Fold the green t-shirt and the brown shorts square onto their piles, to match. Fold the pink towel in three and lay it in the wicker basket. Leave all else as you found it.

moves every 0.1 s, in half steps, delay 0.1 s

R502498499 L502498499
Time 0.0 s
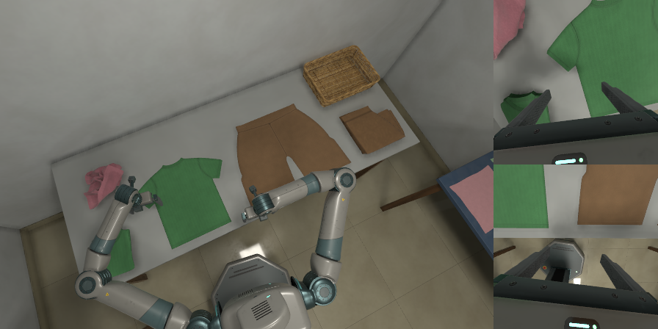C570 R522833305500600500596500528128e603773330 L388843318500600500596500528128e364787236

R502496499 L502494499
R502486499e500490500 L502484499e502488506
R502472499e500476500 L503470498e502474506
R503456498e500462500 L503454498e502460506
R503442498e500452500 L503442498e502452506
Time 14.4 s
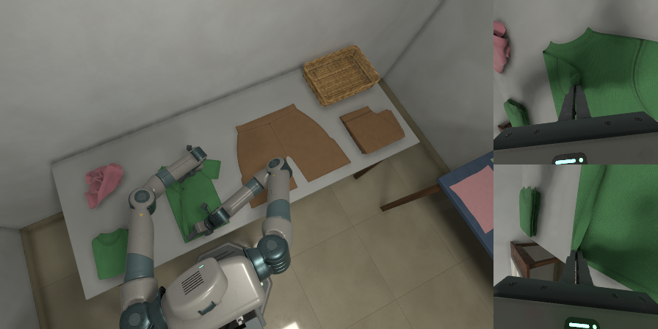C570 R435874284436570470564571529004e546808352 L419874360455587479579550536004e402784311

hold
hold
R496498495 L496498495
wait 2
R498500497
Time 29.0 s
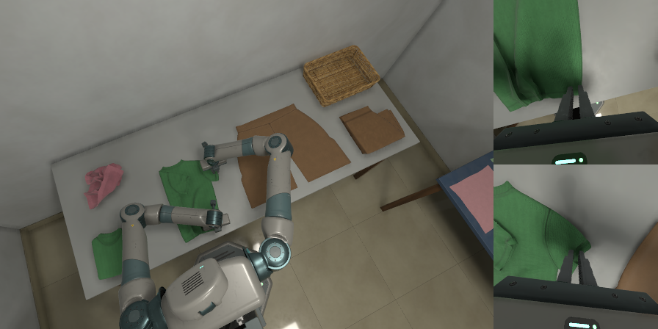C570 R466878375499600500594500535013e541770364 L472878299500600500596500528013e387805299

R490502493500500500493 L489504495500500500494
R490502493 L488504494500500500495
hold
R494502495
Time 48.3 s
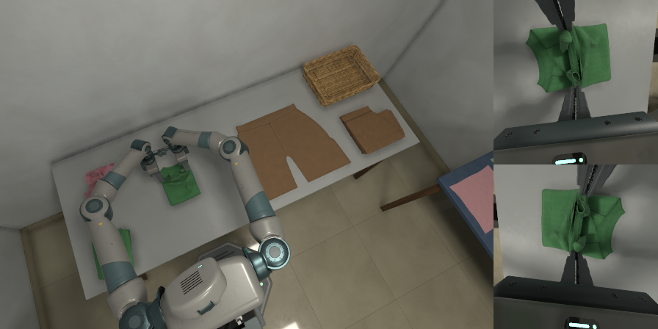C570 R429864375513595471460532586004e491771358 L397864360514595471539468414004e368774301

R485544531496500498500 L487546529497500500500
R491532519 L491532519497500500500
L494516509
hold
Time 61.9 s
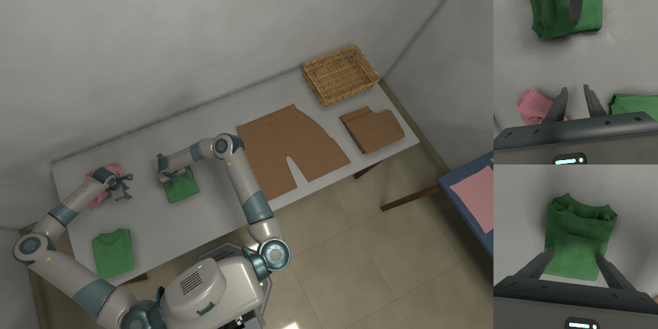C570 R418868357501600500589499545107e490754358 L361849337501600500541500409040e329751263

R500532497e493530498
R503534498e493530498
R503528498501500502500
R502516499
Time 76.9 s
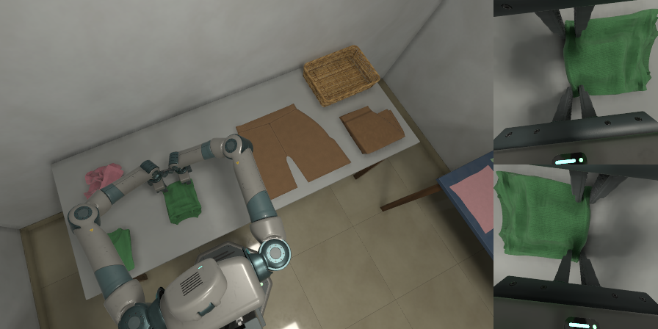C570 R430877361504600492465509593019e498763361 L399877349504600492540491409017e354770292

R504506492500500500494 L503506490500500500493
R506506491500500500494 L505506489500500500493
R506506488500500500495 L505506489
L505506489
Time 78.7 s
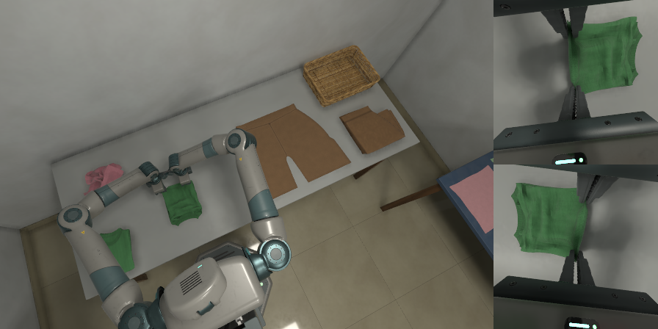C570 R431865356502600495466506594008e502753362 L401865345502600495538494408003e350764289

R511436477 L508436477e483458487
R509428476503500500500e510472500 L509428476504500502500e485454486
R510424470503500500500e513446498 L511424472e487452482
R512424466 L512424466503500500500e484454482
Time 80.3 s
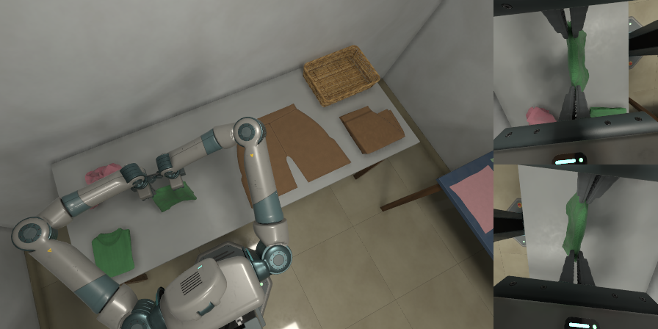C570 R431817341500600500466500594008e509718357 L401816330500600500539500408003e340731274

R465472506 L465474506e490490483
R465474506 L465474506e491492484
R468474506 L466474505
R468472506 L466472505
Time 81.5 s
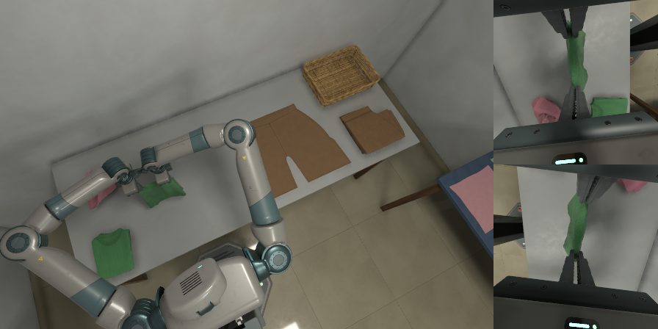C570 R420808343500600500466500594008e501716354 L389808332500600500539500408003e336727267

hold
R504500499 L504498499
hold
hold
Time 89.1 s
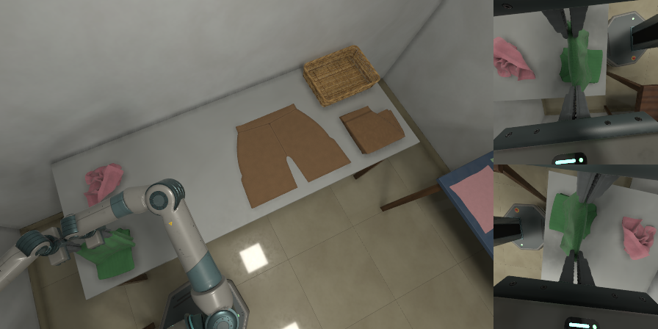C570 R361808285500600501457499590008e442717301 L332808271500600501548501412003e292728196

R473494545505506504500e482510496 L470494550505508504500
R473494545505508504500e481508494 L470494550505508504500
R475494543505508504500 L472494550507506502500
R476496542505508504500 L474496549507506502500e513506525
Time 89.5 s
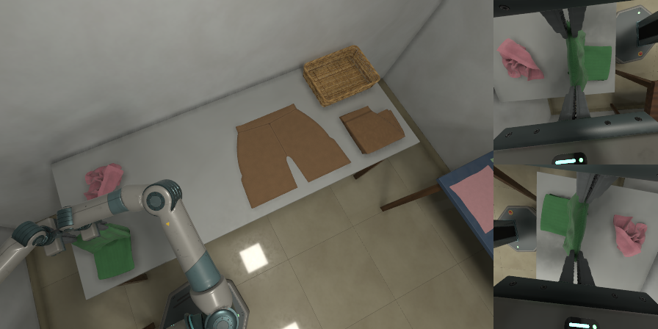C570 R356807292498600503460496592008e440718300 L326807280498600503544504410003e293729199

R477498539507506502500 L474498546507506502500
R478500538507506502500 L476498545507506502500
R479500535507506502500 L475500543505506504500
R480500537507506502500 L475500543507508502500
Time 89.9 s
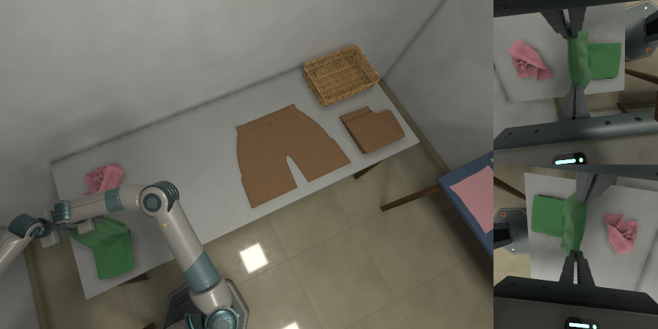C570 R352808300497600507464492593008e437720300 L321807289497600507540508409003e296731203

R479500535507506502500 L476500542507508502500
R478500538507506502500e477514492 L478498544507506502500
R479500535507508502500e476512491 L479500543507506502500
R484502529505506504500e482510493 L483502535507504502500
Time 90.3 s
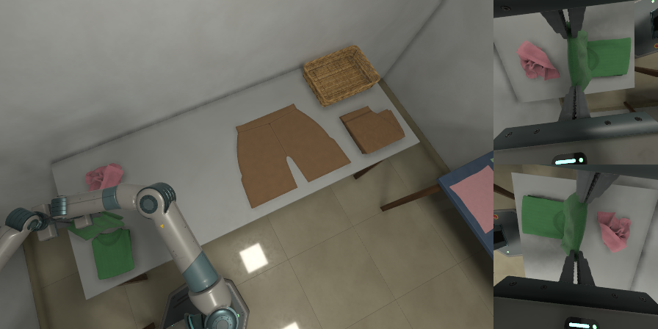C570 R348808306497599510467490594008e434722299 L317808295497599510537510408003e297732206

R491504522505502504500 L489506523507502502500
R496506515507500502500 L495506516508500504500
R500508510507500502500 L498508511
R501516502508500504500 L502514503508500504500
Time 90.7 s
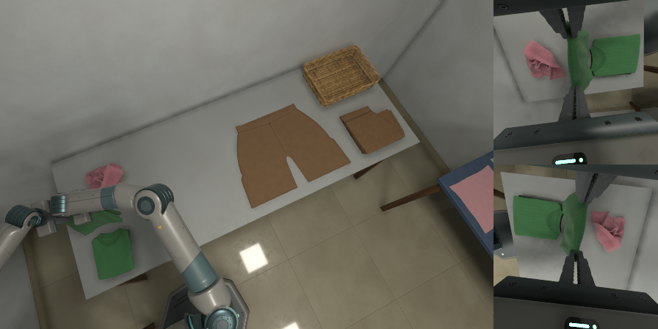C570 R346809310496599514469486594008e432722298 L315809300495599514536515408003e298734208

R505524494508500504500 L505524494508500504500e492510493
R506530488510500503500 L508530487510500503500e488510487
R508530484510500503500 L505530484510500503500
R509532478510500503500 L507532480510500503500
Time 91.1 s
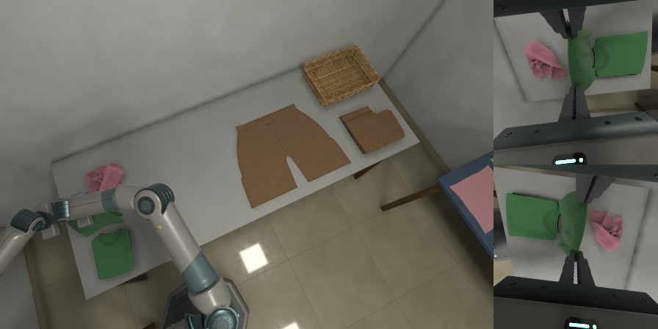C570 R346814309494598519470480593008e433722298 L315814299493598519535520409003e295735205

R511534475511500505500 L510536473512500503500
R513538471514500505500 L512538469512502503500
R514536468514500505500 L514536468514502505500
R514534465514500505500e482496489 L514534465512500503500
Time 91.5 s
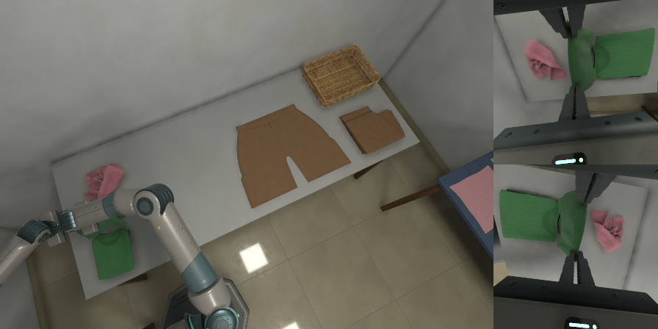C570 R348821305491596526470473592008e432722298 L317820295491596526534527410003e291738199

R513532463512500503500e481496487 L516532464512500503500
R516532464511500505500e478500487 L516532464512500503500
R516532464511500505500 L516530464511500505500
R516528461511500505500 L516528461511500505500
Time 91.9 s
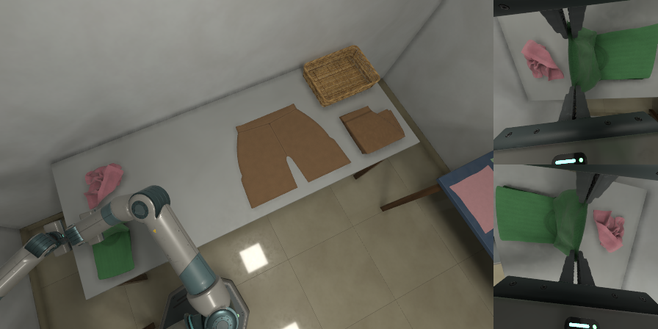C570 R349826299489594532471467590008e430721296 L318826289490594532534534412003e288740195

R516522458511500505500 L518522460510500503500
R518518457512500503500 L518520457511500502500
R518518457512500503500 L516518458512500503500
R516518458512500503500 L516518458511500505500
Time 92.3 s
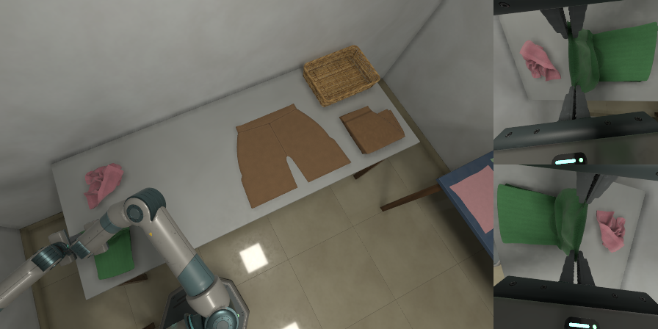C570 R352830292487592538472460587008e427720294 L321830282488592538533540415003e285743189

R516518458510500503500e469502478 L516518458511500505500e487516472
R516518458510500503500 L516518458511500505500
R519518459511500505500 L518518457511500505500
R518522457512500503500 L517522455511500505500
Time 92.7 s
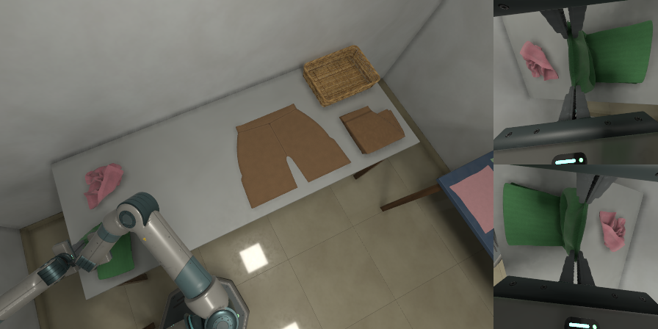C570 R354834284485589544473453584008e421720289 L323834274485588545532547418003e282747182

R517526455512500503500 L517526455511500505500
R517530455512500503500e464538484 L517530455511500505500
R516530458511500505500e473552497 L516530458510500503500
R513520471e486544505 L513520471508500501500
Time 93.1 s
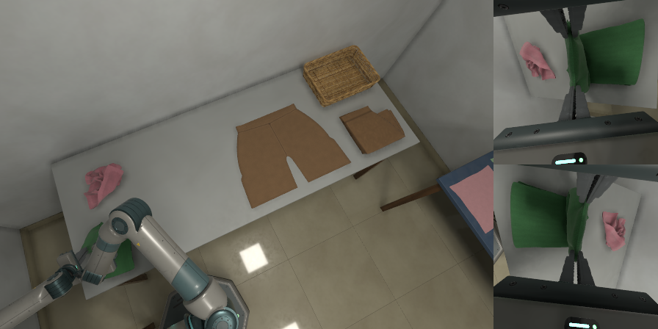C570 R357839277484585550473447581008e415725286 L326839267483585550531553421003e280753177

R508510484 L509510486
hold
hold
hold
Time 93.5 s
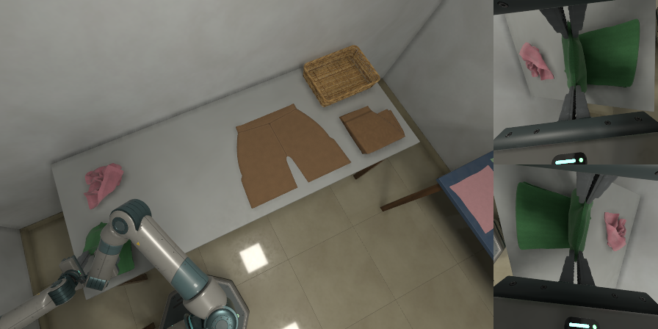C570 R357840275483584551474446580008e414728286 L327840265483584552531554422003e280756176

hold
R508508484506500501500 L507508482504500502500
R515518469510500503500e476538491 L512518469508500504500
R518528457512500503500e471566494 L517528455511500505500
R517530453512500503500e474582499 L517530453511500505500
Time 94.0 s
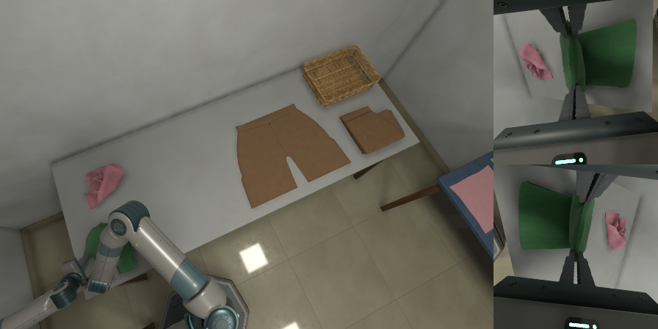C570 R359843271482582554474443578008e411732285 L328843261482582555530557424003e279759173

R517532453511500505500e476586498 L518532454511500505500
R518534454511500505500e477592492 L518534454511500505500
R518534454512500506500e478590491 L520534456512500503500
R517534455514500505500e473582480 L518534454512500503500
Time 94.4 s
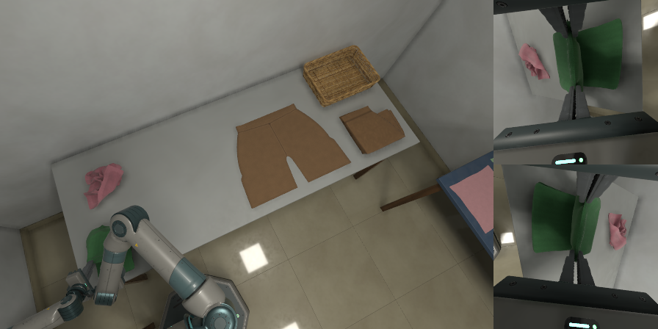C570 R362849263480578559476437574008e407747284 L330849253480578560529563428003e278768168

R515532457512500503500 L516532458512500503500
R516534458512500503500e473570470 L516534458511500505500
R516536461511500505500e480580473 L516534461511500505500
R517536463511500505500e483578473 L516534461511500505500
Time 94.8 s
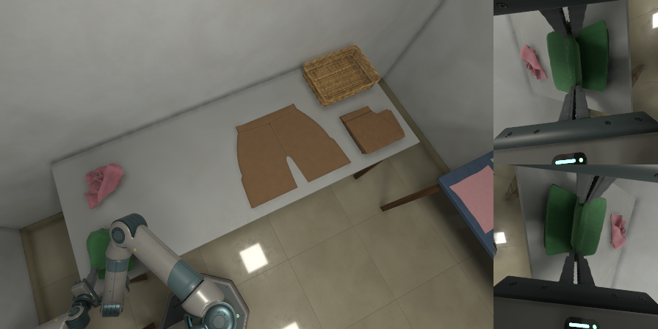C570 R364855256479573565477432570007e402760280 L333855246479573565527568432003e279777163

R514532468510500503500e481558471 L514532468510500503500
R511530472508500504500e480542470 L511530472510500503500
R509528476507500502500 L509528476
R509526478507500502500 L510526480507500502500
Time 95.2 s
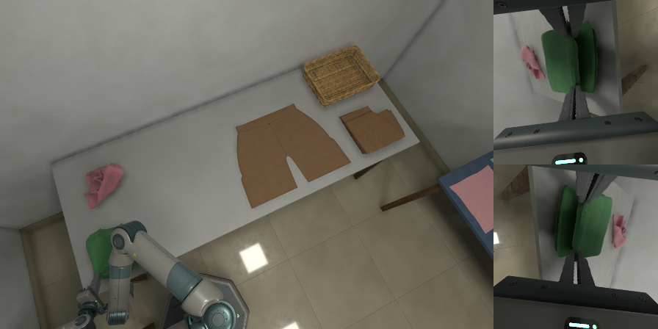C570 R365861251477570568479428566007e399769274 L334861241478569569526572436003e280784158

R507516485 L508518487
hold
L503500498
hold
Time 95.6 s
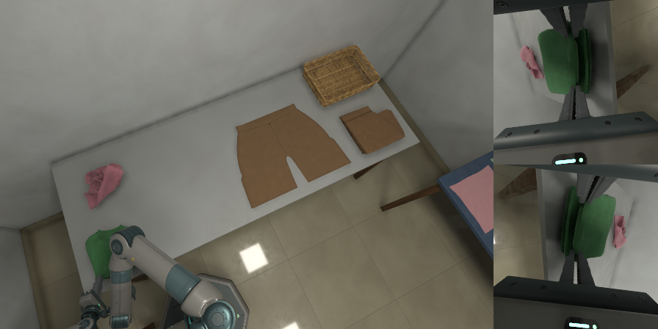C570 R366863249477568570479427565007e397772272 L335863240477568570526573437003e281787157

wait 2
R505502496497500500500 L504500495497500500500
R505504494494500499500 L507502492494500499500
R507506492493500498500 L509502488493500498500
R506504491493500498500 L511502487493500498500
R507504490493500498500 L509502488493500498500
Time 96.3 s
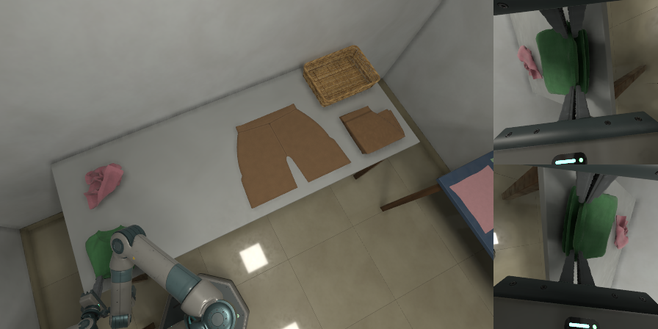C570 R366864249478570568478429566007e398772273 L336864238478570568526571435003e280787157

R506504488493500498510 L508502487493500498510
R506502491490500497506 L507500490490500497509e496484508
R505498494489502495509 L506498491489500495521e495476511
R504496495486502495500 L506496495486502495500
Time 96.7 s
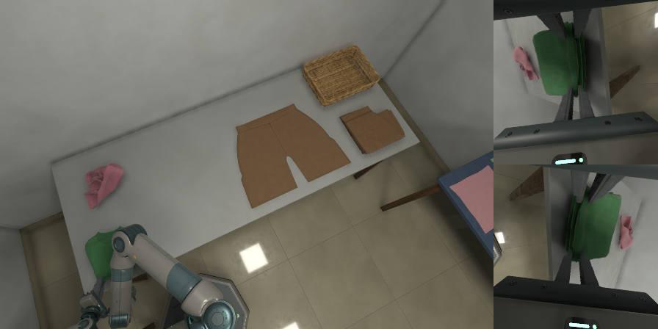C570 R367865247479574564477432570014e400772275 L337864236479574564528568432012e280785158

R505496494485500493514 L506496495485502493503
R507494490477500492500 L507492490477500492500
R508490484470500490500 L507488485470500490500
R511486482463500490500 L510486480463500490500
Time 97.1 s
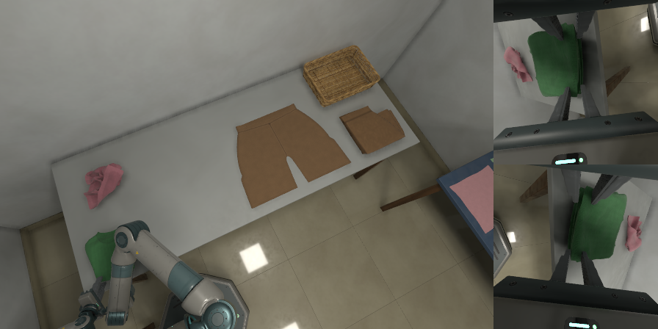C570 R368864246483581556475441577028e404770280 L337864235483581556530559425026e279779161

R511482482460500490500 L509484478460500490503
R512472489459500488500 L507474485459500488500
R512460499459500488503 L502460493458500486500
R512450506459500488500 L500450500458500486500e504400552
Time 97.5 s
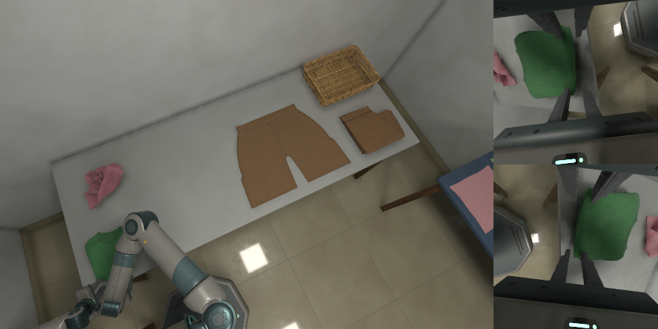C570 R369861243489593536471462588030e413766290 L338861232488592537533538414029e278767168

R515444511459500488500e581464567 L500446503456500488500e509406553
R527438527462500488500e587460568 L497440510462498488500e510412547
R539430543468500491500 L494430519467498489500e513426538
R550430555471500491500 L493428525471500491500e513434535
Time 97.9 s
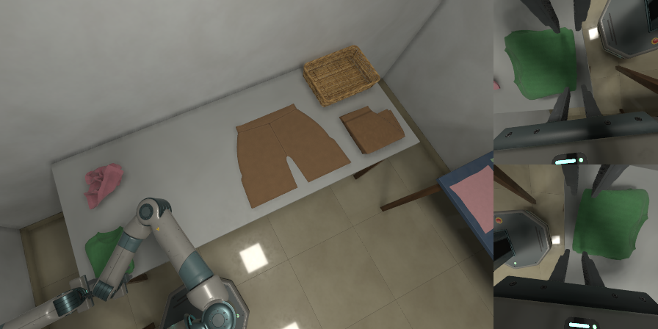C570 R372851246496599514470486594031e428759302 L337852234495599514535515408029e280751176

R551428556475500493500 L492426526474500492500e514444532
R538448542482500496500 L497448520e512462526
L499472508490500497500
hold
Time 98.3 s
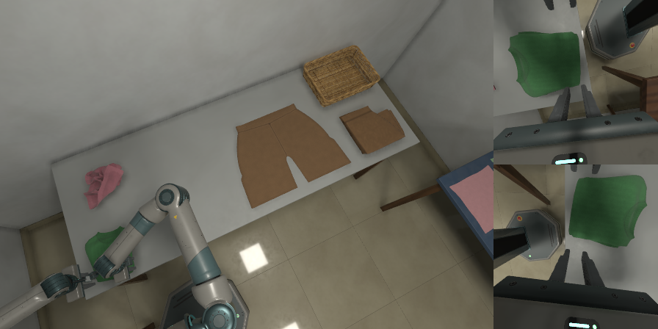C570 R379841255499600501469499595031e441754309 L336842238499600501536501407029e281744179

hold
hold
hold
R497506527502500499503 L477506517500500500505
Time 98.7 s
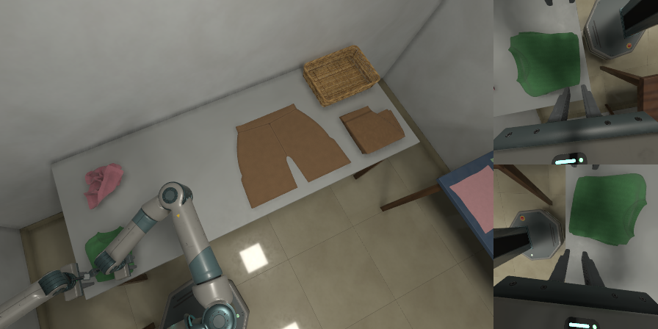C570 R379841255499600500469500595031e442753309 L335841238500600500536500407029e281743179

R492514553502500499506 L449514532500502500508
R484520573 L424520546
R482522577500500500504 L420520549500504500504
R482520580 L420520549
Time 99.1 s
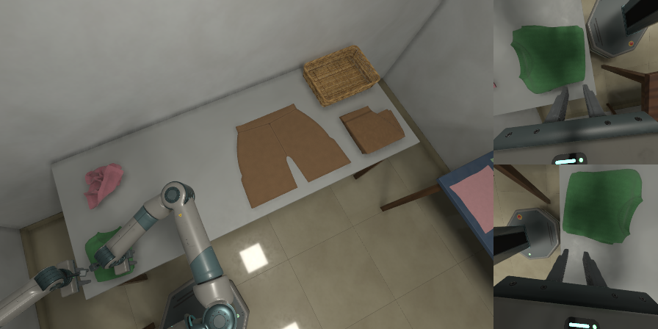C570 R378843263500600500469500595041e446755311 L327843243500600500535500406041e281746178

R484520579500498500503 L421520548501504502503
R484518579 L418518548e503512510
R483522575 L423522547501504502500e505514516
R488536558503500500500 L443534537e505524521
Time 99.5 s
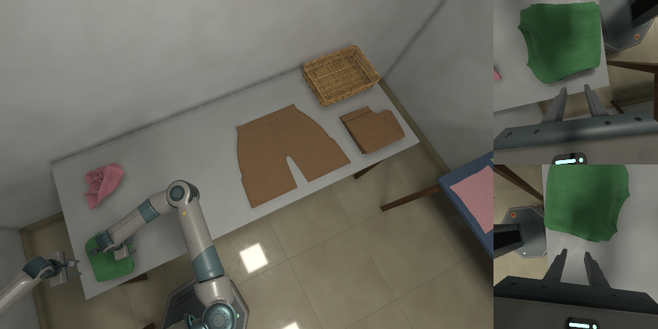C570 R374847277501600499468501595044e449758312 L313847252500600499533499405044e281748179

R491550539 L470548530e507530527
R495562524 L488560521
R496566518 L495564516
R497566517e490540493 L496566515
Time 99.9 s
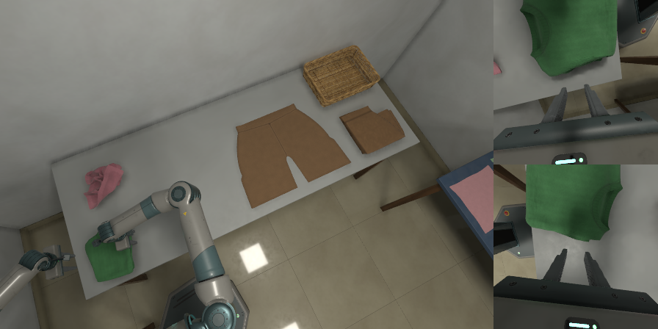C570 R372856284501600500468500595044e448764311 L306856257500600499532499405044e282754184

R497566517 L496564515
R497566517 L495564516
R496564515 L496562515
R493546508 L509544516
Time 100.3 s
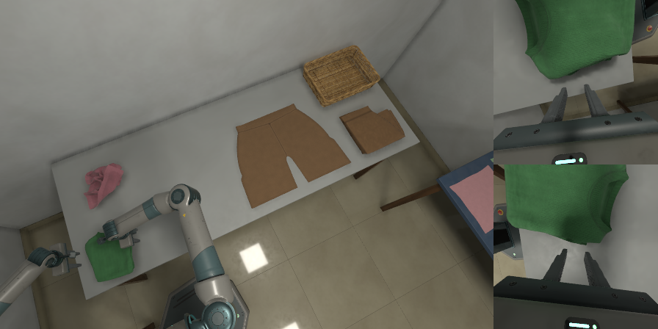C570 R371867287501600500468500595044e447771310 L305867260500600499532499405044e284761188

R487522499 L521520515
R484504492 L531504515
R483498490 L535496514
R483498490 L537498513e513500528
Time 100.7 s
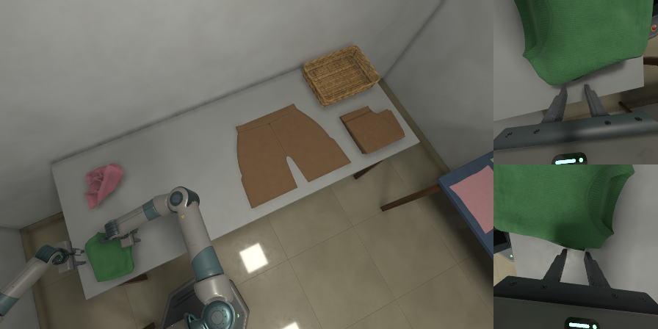C570 R369872287501600501468500595044e445773309 L308871262500600500532500405044e286763191

R483498490 L535496514
R487496492 L529496513
R491496494 L525494511
R494496495 L524494509
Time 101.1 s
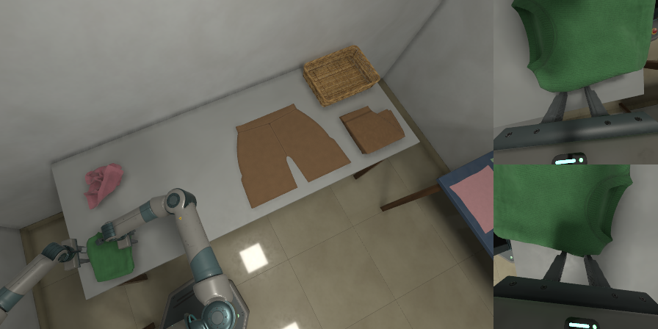C570 R366872286501600501468500595044e442774308 L313871265500600500532500405044e287763195

R494496495 L524492509
R494496495 L523492508
R494496495 L523492508
L522494506
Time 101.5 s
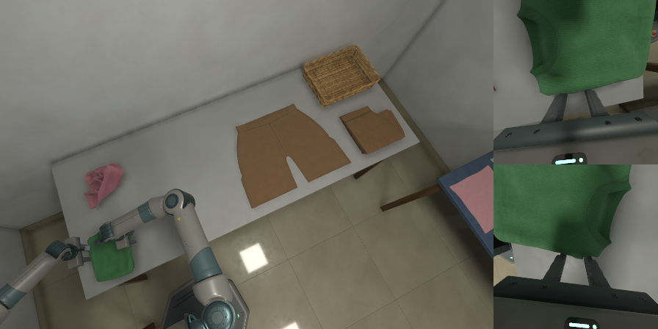C570 R365872286501600501469500595044e441774307 L316870266499600499532500405044e288762197

hold
hold
hold
hold
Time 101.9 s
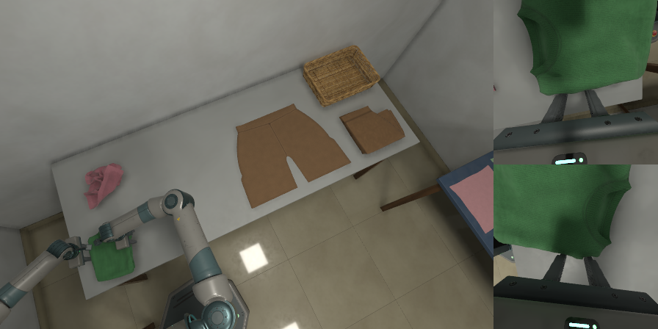C570 R366872286503600501470500595044e441774307 L316870266498600499533500406044e289762198

R496496495 L510494503
R503494498 L504490499
R504492499 L507484500
R504488499 L511480502
R502488499 L516482505
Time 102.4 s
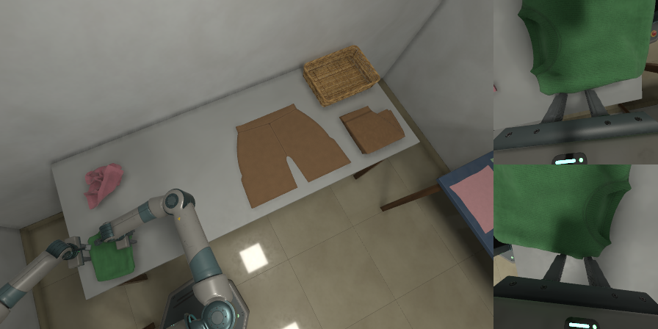C570 R366871286501600501469500595044e442773308 L317869266499600499532500405044e288761197

L520486507
R496490495 L524492509
R494490495e490492497 L528494511
R490488493 L531494512
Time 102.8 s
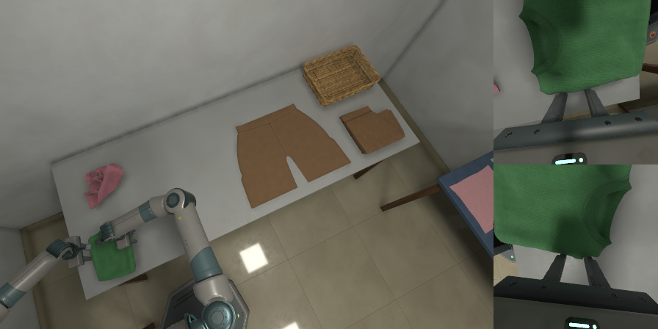C570 R366870286502600501469500595044e442772308 L319867267499600499532500405044e289761198

L523496508
R498494497
R502496499 L506498501
R511494502 L484496492e495496489
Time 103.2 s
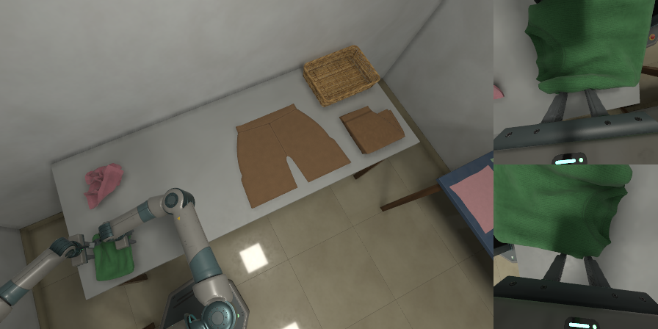C570 R365869286501600501469500595044e441771308 L322867269500600500532500405044e290761200

R523492508 L464496482e487496475
R531492512 L449494475e481494464
R535492514 L447494472e481500464
R535490514 L444492471e482496466
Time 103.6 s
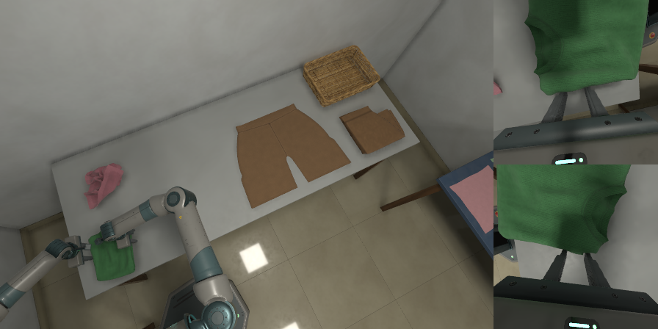C570 R368868287501600501468500595044e444770309 L317867266500600500532500405044e288760196

R534486512 L447488472
R528462507 L465466473
R522434499 L487440475
R518414491 L504418475
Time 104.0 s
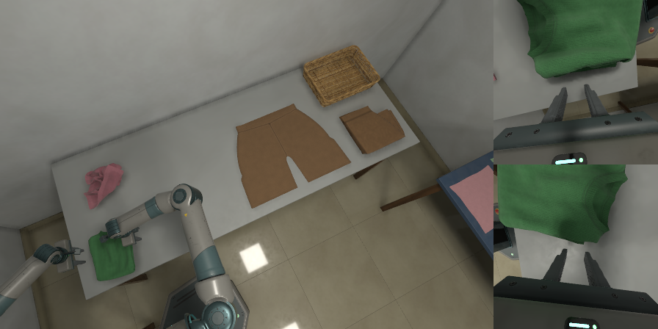C570 R373865289500600501468499595044e451767312 L308864262500600500532500405044e284757188

R518406487e513442508 L510412473e491450474
R516406488e512442506 L511410475
R515412489e512444506 L511414477500500500500
R511438492 L508440484
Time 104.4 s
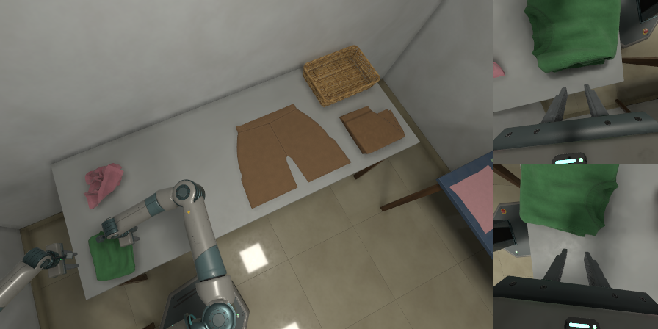C570 R376851288500600501468499595044e453759313 L309851258500600500532500405044e282750183

hold
hold
hold
hold
